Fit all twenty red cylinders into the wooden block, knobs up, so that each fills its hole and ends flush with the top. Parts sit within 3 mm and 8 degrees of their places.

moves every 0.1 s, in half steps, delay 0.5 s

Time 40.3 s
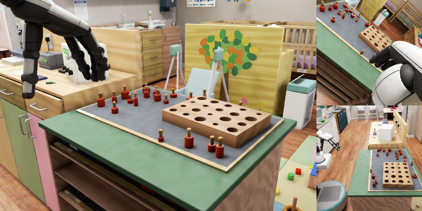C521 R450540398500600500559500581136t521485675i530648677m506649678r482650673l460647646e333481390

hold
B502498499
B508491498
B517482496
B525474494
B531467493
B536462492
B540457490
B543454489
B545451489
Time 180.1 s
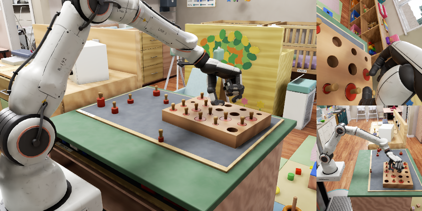C521 R570594499522593469593490536017t524540654i524594656m509562604r486558590l469556580e461498431

R443498587498468499500l501499501
R442498589500468500500
R442498589501468498500
R443498587501470498500
R442498589501468498500
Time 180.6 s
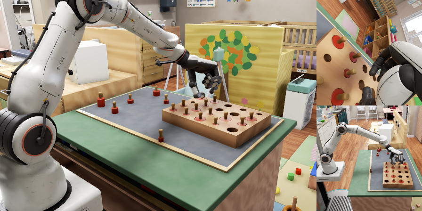C521 R554594524533591475577489563017t524540654i524594656m509562605r486557594l469556584e455498436

R442500589500468500500
R446498586500470500500
R446498586501468498500
R443498587501468498500
R443498587501468498500
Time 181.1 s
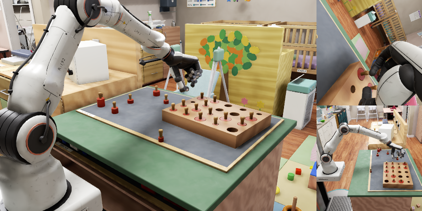C521 R539594550541590484555489583017t524540654i524594656m509562605r486557594l470555585e451501443

R444498590500468500500
R445500588500468500500
R444504585501468498500
R444510585501468498500
R449520581501470498500
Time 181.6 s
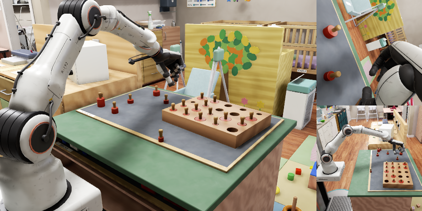C521 R523594575545589495529491595017t524540654i524594656m509562605r486557594l470555585e450508452

R456530569503474499500
R471538546502482501500
R489534521502492501500
R497520505
R498506499
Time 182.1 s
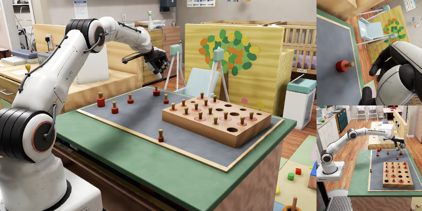C521 R508596600547588506499493600017t524540654i524594656m509562605r486557594l470555585e449522464

hold
hold
hold
hold
R503506499t500505500i500495500
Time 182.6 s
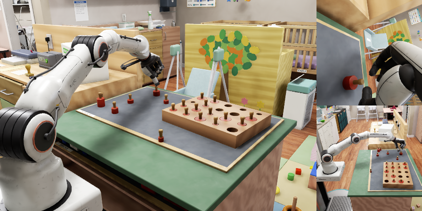C521 R502604609546588511489493599017t524540654i524594656m509562605r486557594l470555585e449535471

R503516502
R503524502i500495500
R503522499i501495500
R499520497t500501500i501495500
R499510497t500501500i501495500
R499502497t500503500i500495500
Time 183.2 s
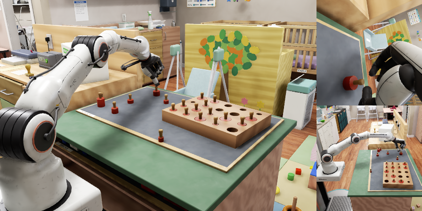C521 R502605610546588512489493599013t524542654i524592656m509562605r486557594l470555585e449535471

Rt500503500i500495500
Rt500504500i500495500
Rt500500501i500499500
Rt500501499i500498498r500500499l500500499
R499496497t501504498i501495497m500500496r500500496l500501497
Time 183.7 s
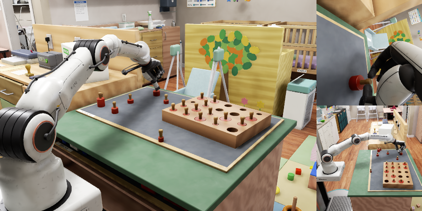C521 R503610610546588512489493599006t524546654i526585657m509562605r486557594l470555585e449538473

R499490497t501507496i501493496l501501496
R499482497i501494497m500500495r500500496l501501496
R499472497t500508497i501493497m500500495r500500496l501501496
R500468496t500507498r500500496
R500476496m500500496r500501496l500501497
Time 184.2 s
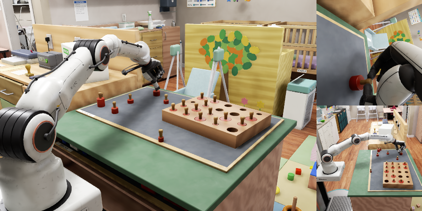C521 R503611610546588512489493599003t524547655i526581656m509562605r486557593l470555584e449538472

Rm500500496r500501496l500501497
R501500498
Rm500500496r499501496l500501497
Rm500501496l500501497
hold
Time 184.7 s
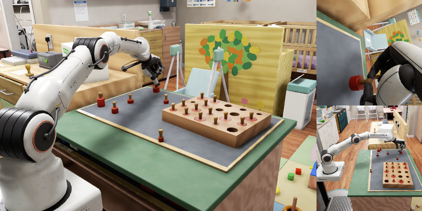C521 R503605610546588512489492599001t524549654i526580656m509562597r486557587l470557578e449537472

Rm500502498r500502498l500501498
R500486496
R502468494
R510444485502504501500m500500499r499502499
R521424471502510501500
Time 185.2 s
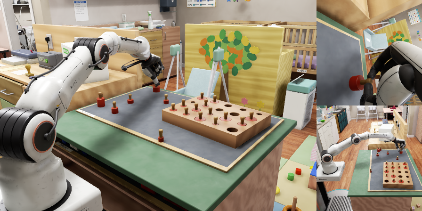C521 R503605610546588512489493599001t524549654i526580656m510563591r486558581l469559573e449537472

R534420453500516500500
R546434434500524500500
R555458424500528500500
R561474418498530499500
R565488416498532499500
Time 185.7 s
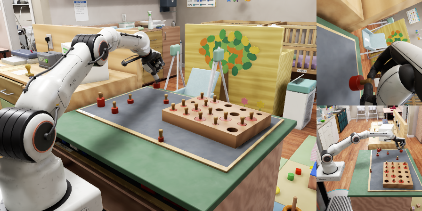C521 R504597608546588511491492599002t524549654i526580656m510564589r486560579l469560572e449534471

R566494414498534499500
R564496413498532499500
R564498413498532499500
R564500413498534499500
R565500411498534499500
